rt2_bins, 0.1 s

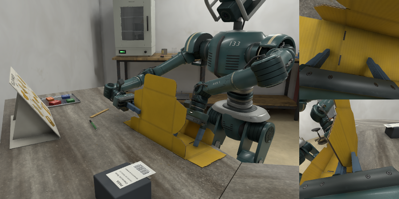R 500 -115 101, -22 94 -26, 96 25 9, 15. L 407 79 18, 45 1 -89, 2 -100 0, 110. Base. Camera 1037 750 466, -54 -79 -30, -82 57 -1

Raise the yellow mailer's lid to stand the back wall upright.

0 123 128 126 127 114 133 222 127 128 128 128 123 128 0 128 128 128
